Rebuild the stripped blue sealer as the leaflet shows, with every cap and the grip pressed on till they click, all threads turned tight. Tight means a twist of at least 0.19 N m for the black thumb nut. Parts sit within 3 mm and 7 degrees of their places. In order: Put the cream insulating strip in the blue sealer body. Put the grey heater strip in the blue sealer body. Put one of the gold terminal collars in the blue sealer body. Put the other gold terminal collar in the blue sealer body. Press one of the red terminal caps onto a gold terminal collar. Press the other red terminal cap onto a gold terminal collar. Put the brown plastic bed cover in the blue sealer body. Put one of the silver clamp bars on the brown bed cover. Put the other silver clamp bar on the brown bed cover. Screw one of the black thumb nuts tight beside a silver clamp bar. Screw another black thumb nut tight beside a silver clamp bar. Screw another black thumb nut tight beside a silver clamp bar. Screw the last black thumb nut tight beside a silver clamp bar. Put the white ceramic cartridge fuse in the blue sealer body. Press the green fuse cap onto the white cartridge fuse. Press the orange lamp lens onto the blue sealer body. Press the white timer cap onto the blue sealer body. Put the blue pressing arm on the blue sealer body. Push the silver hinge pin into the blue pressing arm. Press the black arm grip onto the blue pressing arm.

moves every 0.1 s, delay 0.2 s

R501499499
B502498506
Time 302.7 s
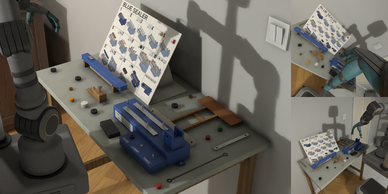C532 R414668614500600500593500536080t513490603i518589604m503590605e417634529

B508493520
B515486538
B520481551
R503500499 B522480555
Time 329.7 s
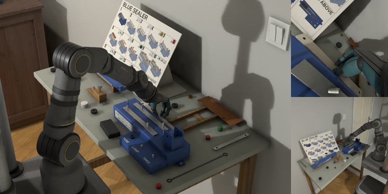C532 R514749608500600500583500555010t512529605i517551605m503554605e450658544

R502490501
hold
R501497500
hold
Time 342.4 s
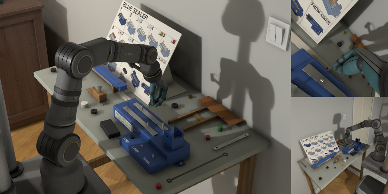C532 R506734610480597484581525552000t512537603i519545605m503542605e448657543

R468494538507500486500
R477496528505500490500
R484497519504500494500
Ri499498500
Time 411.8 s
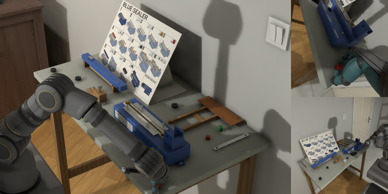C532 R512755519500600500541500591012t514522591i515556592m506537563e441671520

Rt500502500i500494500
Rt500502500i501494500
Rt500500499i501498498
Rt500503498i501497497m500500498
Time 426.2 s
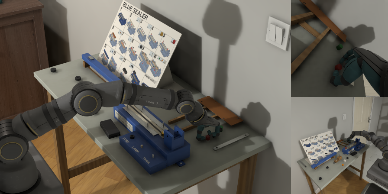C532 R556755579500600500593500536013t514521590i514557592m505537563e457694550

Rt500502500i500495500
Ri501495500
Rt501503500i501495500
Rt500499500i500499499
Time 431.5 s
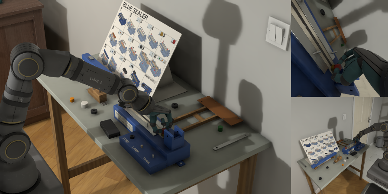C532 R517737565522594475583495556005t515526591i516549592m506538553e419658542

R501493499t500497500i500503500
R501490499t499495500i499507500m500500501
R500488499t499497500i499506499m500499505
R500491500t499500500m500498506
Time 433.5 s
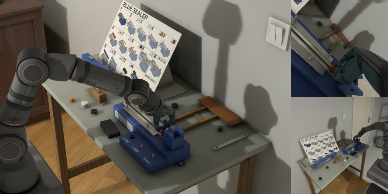C532 R517735566501600499583500556000t514529591i516544592m506536562e425660537

R500514500
R500516500t500503501
R500516500
R500515500
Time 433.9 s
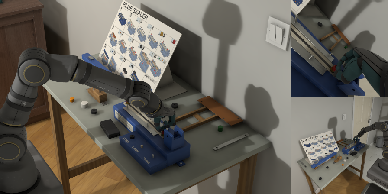C532 R517736565500600500583499556000t514533590i517542590m506536562e426660537

R500510500
R500504500
R500499500
R500496500t501503501
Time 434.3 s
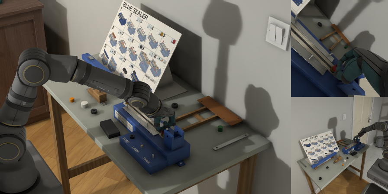C532 R517736565501600501583499556000t514534589i517542590m506536562e426660537

R500496500t501502499i500497499
Rt502509494i502491494m500500498
Rt503514490i503486489m500500497
Rt503515490
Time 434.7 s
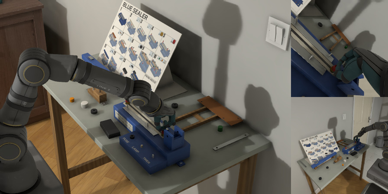C532 R517735565500600500582500557000t514534591i516543592m506536562e425660537

Ri503486490m500500497
hold
R500496500m500500497
R501490500t502513491i502488491
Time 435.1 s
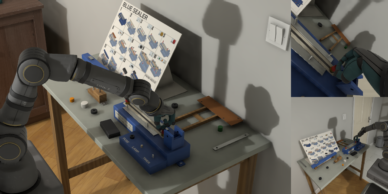C532 R517734565500600500582500557000t514534591i516542591m506537558e425660537

R501485500t502508495i502493495m500500497
R501485500t501503498i501497498
R500488500t500501499i500500499m500500498
Rm500501499
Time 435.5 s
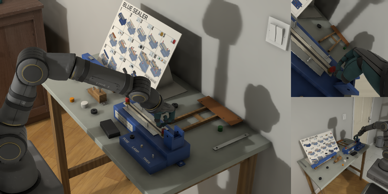C532 R517731565500600500582500557000t514534591i516542591m506537555e424659537

Rt500501499i500500499m500501501
Rm500500502
Rm500500503
hold
Rt501501499i500501500
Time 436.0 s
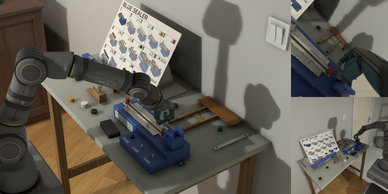C532 R517729566500600500582500557000t514534590i516543591m506537555e423659537

Rt509505500i499507504m499499505
Rt526515498i498535511m498503526
Rt535527490i501561502m497535547
Rt529536481i505561490m500582531
Rt511538474i505539483m501587503
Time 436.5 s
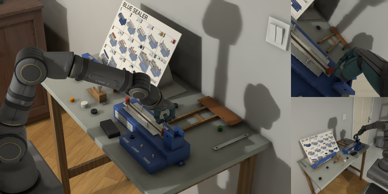C532 R517729566500600500582500557000t524538591i515554598m504535565e423659537

Rt499529479i505517488m499558482
Rt495517486m499518488
Rt497505496i503501499m499498501
Rt496494507i502491508m499462517
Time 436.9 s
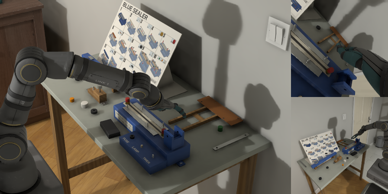C532 R517729566500600500582500557025t552582565i521617586m505624590e423659537

Rt491487514i502481514m500421501
Rt483483515i502483511m501418463
Rt483488509i501484509m501449451
Rt487493504
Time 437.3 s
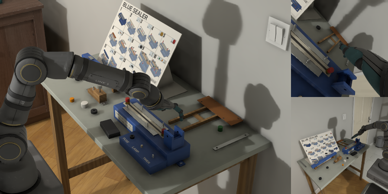C532 R517729566500600500582500557004t546579570i523609593m503584606e423659537

Rt493498500
Rt498498500m500500494
R500499500t499498500i500499500
R500492500
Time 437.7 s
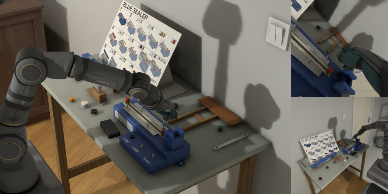C532 R517729566500600500582500557000t528568579i524593602m504533558e423659537

R501484500
R501479500
R501480500
R500487500
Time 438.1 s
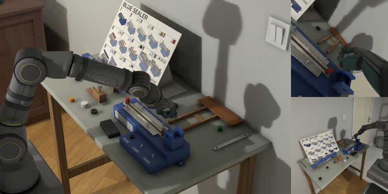C532 R517727566500600500582500557000t527566579i524592602m505533554e423659537

hold
hold
hold
hold
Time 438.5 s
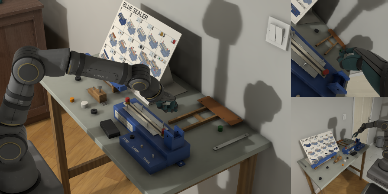C532 R517722565500600500582500557000t527566579i524592602m505533554e422658537

B502497500
B506489500
B513478500
B520467500
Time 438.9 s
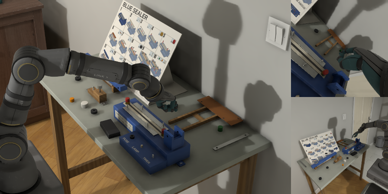C532 R518721565500600500582500557000t527566579i524592602m505533554e423658536

B525458500
B529451500
B531447500
B531446501
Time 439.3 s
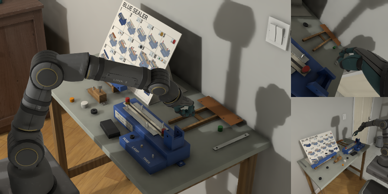C532 R534721557500600500582500557000t527566579i524592602m505533554e436658530

B530448501
R500499500 B528453500
B524460500
B518470500
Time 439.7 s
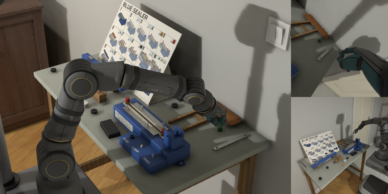C532 R560722544500600500582500557000t527566579i524592602m505533554e465658515

B511481500
B505492500
hold
hold
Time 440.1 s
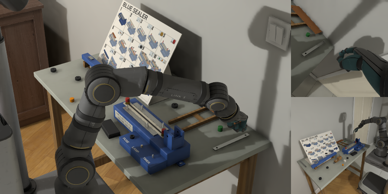C532 R570722539499600500582500557000t527566579i524592602m505533554e474658511

hold
hold
R500500509
R500500520
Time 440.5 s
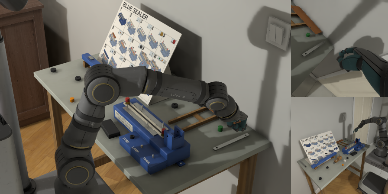C532 R569721540500600500582500557000t527566579i524592602m505533554e474658511

R499500535500500499500
R498500547501501499500
R497500558501501499500
R497500564501501499500
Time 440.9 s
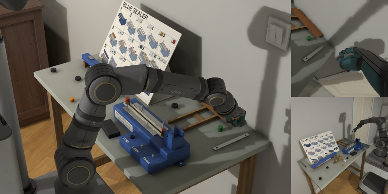C532 R569721547500600500582500557000t527566579i524592602m505533554e475659512

R497500568501501498500
R497500569
R497502569501501498500
R496504569
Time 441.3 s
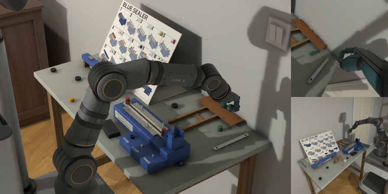C532 R568721569501600501583498555000t527566579i524592602m505533554e477660518

R496510568502500498500
R496517566502501498500
R497529560502501498500
R497538553
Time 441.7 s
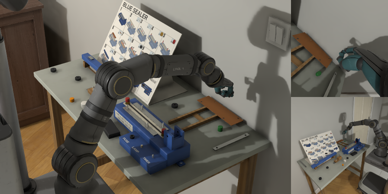C532 R566724595503600502584496555000t527566579i524592602m505533554e482668532

R498544538501500498500
R498544524
R499536512
R500525504501500499500
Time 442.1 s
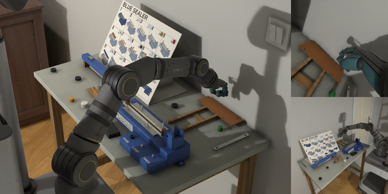C532 R565738611505600503584494554000t527566579i524592602m505533554e485676542

R500514501
hold
hold
hold
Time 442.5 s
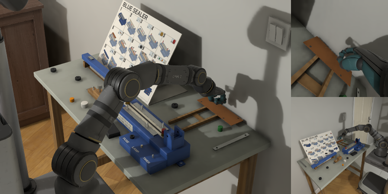C532 R565745612506600504584493554000t527566579i524592602m505533554e485678544

hold
hold
hold
R501499499
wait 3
R503505502
R506510504
R506513505
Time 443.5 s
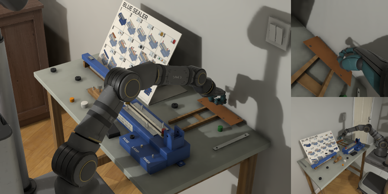C532 R565745612506600504584493554000t527566579i524592602m505533554e485678544

R505512504
R503509502
R501507500
R499505498
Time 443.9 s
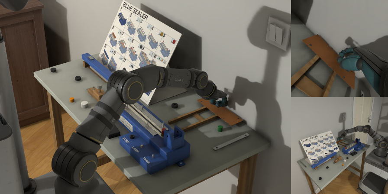C532 R567749614506600504584493554000t527566579i524592602m505533554e487682546

R497504497
R495502496
R493502495
R491501493i500498501
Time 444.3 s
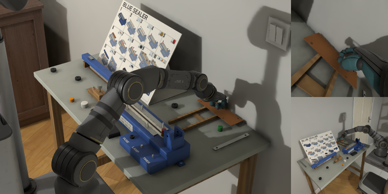C532 R567751613506600504584493554000t527566579i524593601m505533554e487682546

R490500493
R494493496499500501500
R498485500499500502500i500497501
R501478503498500503500i500497501
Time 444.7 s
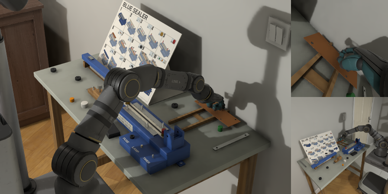C532 R564751611506600504584493554000t527566579i524594601m505533554e485679545

R502474504498500504500i500499500
R502477504497500504500i500501500
R502482503498500504500
R501490501
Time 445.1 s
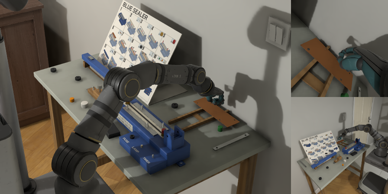C532 R564743612502600501584497554000t527566579i524591602m505533554e485679544

R500495500
hold
hold
hold
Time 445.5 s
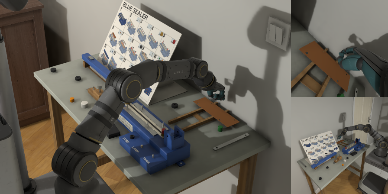C532 R564741613500600500584500554000t527566579i524592602m505533554e486679544

hold
Rt500494507i499499501m500500504
Rt498478519i497499501m500501521
Rt492447527i495497502m499522544
Rt488441519i495497501m499550545
Rt489450507m499548529
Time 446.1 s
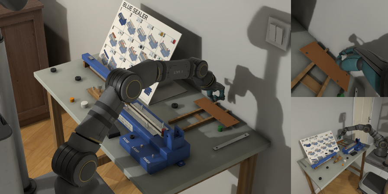C532 R564740613500600500584500554000t527554592i523592603m505532567e486679544

Rt492470498
Rt495482497m500516500
Ri499499500m500510499
Ri499499501
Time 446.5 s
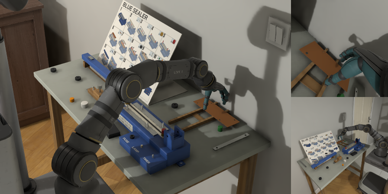C532 R564740613500600500584500554078t514495605i518589604m503583606e486679544

R502498502t500507501i500490502m500493500
R504494509t500512501i500485501m500487500
R505494513t500513500i500487500m500488500
R505499514t500510500i500490500m500489500
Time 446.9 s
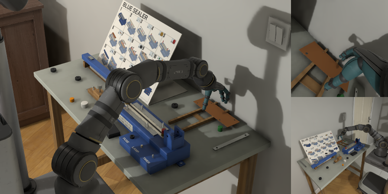C532 R564740613500600500584500554076t513495604i518583606m503584605e486679544

R504504511t500504500i500496500m500495500
R502505507t500504500i500497500m500495500
Rt500508500i500497500m500499500
Rt500501500i500499500m500499500
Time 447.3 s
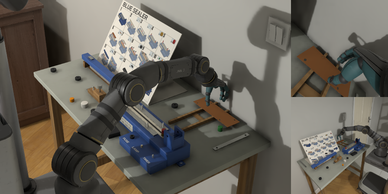C532 R566740618500600500584500554053t513506605i518571605m503572605e488684547

Rt500505500i500496500m500497500
Rt500499500i500501500m500499500
R500500499t500499500
R501508499
R501517499
R501523499
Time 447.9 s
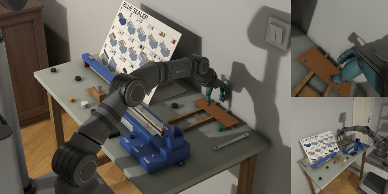C532 R565741618500600500584500554047t513510605i518569605m503570605e489685548

R500522499
R500515500
hold
hold
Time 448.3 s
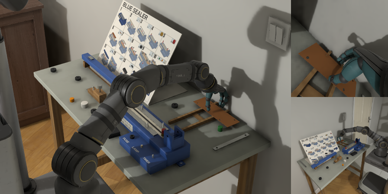C532 R566747618500600500584500554048t513509605i518570605m503570605e489687548

R500502499
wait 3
Rt500504500m500495500
hold
Rt500504500
Rt500505500m500495500
R500502500500500500500t500501500m500500501
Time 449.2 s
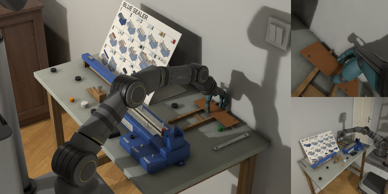C532 R566749618500600500584500554046t512510605i518570605m503568605e489687549

Rt501506500i500496500m500498500
Rt501514498i500491499m500495499
Rt502520496i500488498m500493498
hold
hold
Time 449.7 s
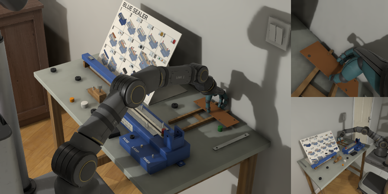C532 R566748618500600500584499554043t513512605i518566605m503568605e489687549

R500490499
R500477499
R497458498
R492446496
R482441492500499500500
R473441489
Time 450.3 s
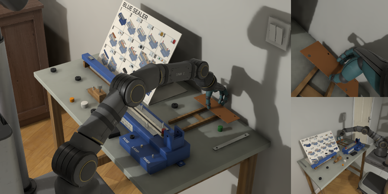C532 R565740618500600500584500554043t513512604i518567605m503569605e487683547

R462448484
R453457480
R445468477
R440479475
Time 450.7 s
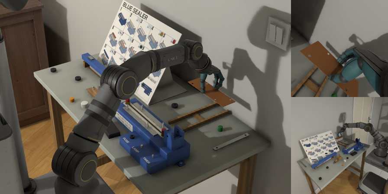C532 R557723615501600501584499555043t513512604i518567605m503569605e481674542

R437488474
R436495473
R436500473
R436505473
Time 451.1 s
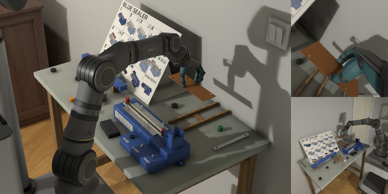C532 R538714607501600501584499555043t513512604i518567605m503569605e467661530

R437511474499500501500
R440517476
R449527479
R460534484
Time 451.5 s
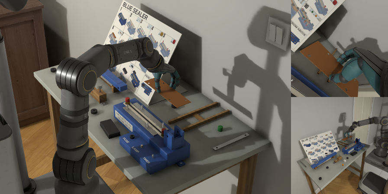C532 R516715598501600501584499555043t513512604i518567605m503569605e456655514

R476534490
R488529495
R496518498
R499509499
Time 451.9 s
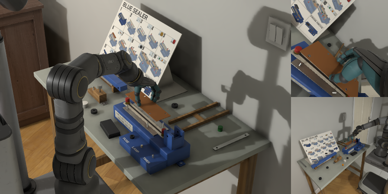C532 R501725592501600500584499555043t513512604i518567605m503569605e453654505

hold
hold
hold
hold
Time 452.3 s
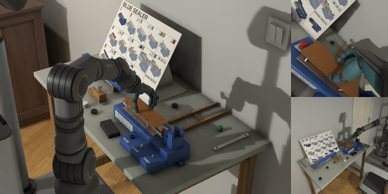C532 R500730591500600500584500555043t513512604i518567605m503569605e453654506

hold
R501501499500499500500
R501502499500498500500
R501503499
R501504499
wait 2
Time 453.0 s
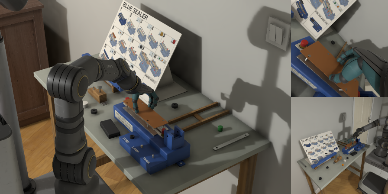C532 R500730591500600500583500556043t513512604i518567605m503569605e453654506

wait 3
R501500500
R501502500
R501504500
R501504500
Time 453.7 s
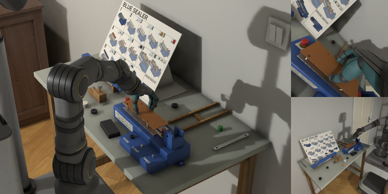C532 R500731591500600500583500556043t513512604i518567605m503569605e453654506

R500504500
hold
hold
hold
